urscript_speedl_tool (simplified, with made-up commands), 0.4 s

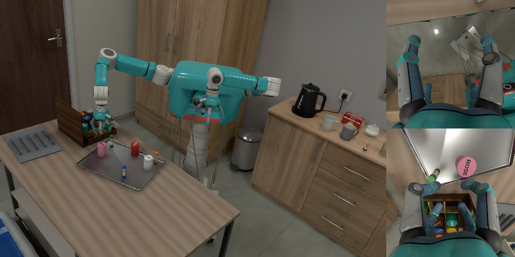R -371 943 1466, 1 100 0, -100 1 -6, 53, tips 0 -33 123, 33 0 123, 0 33 123, -33 0 123. L 165 763 1392, 0 100 0, -99 0 10, 126, tips 0 73 123, 73 0 123, 0 -73 123, -73 0 123. Base. Camera 1071, 6 51 86, 99 -12 0

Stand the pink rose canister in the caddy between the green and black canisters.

right: speedl(in_tool([0.112, -0.006, 0.056, 0.00, -0.01, -0.02]), a=5)
right: rq_move(148)
right: set_thumb([0.000, 0.000, 0.000])
right: set_index([0.000, 0.000, 0.000])
right: set_middle([0.000, 0.000, 0.000])
right: set_ring([0.000, 0.000, 0.000])
left: speedl(in_tool([0.001, 0.000, 0.000, 0.00, 0.00, 0.00]), a=5)
left: rq_move(0)
left: set_thumb([0.000, 0.000, 0.000])
left: set_index([0.000, 0.000, 0.000])
left: set_middle([0.000, 0.000, 0.000])
left: set_ring([0.000, 0.000, 0.000])
set_base([0.000, 0.000, 0.000])
